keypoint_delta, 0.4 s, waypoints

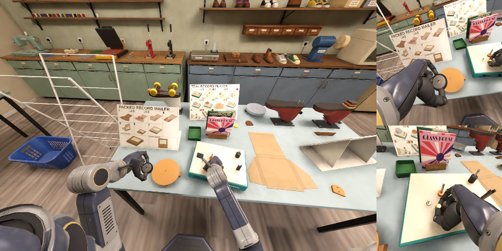R 109 666 373, -34 89 30, 68 1 74, 2, tips 18 34 107, 18 58 109, 6 45 62, -11 43 56, -22 42 51. L -172 501 263, 37 93 5, 12 0 -99, 27, tips 16 -19 107, 17 -75 108, 6 -45 62, -10 -43 56, -22 -42 51. Base. Camera 737, 0 69 73, 100 0 0

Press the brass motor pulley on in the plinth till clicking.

R500500500497499496503499503t500497501i500503500m500500500r500500501l500500500 L500500500497500515501500484t500492498i501509497m500500500r500500500l501501501 B500500500
